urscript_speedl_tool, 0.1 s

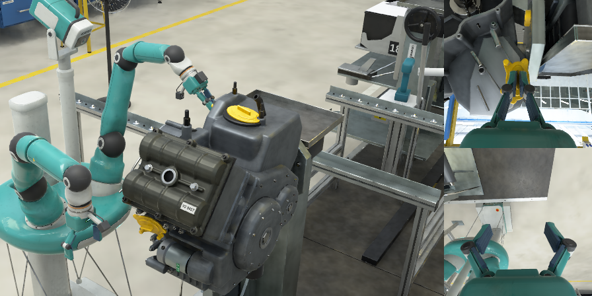R -351 1065 1354, 0 100 0, -57 0 -82, 96. L 4 866 1900, 63 64 -44, 57 0 82, 5. Camera 2133, 2 47 88, 100 -4 0

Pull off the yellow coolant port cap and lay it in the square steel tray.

speedl(in_tool([0.000, 0.000, 0.000, 0.00, 0.00, 0.00]), a=5) # right
rq_move(0) # right
speedl(in_tool([-0.016, 0.014, -0.048, 0.04, -0.04, -0.65]), a=5) # left
rq_move(255) # left
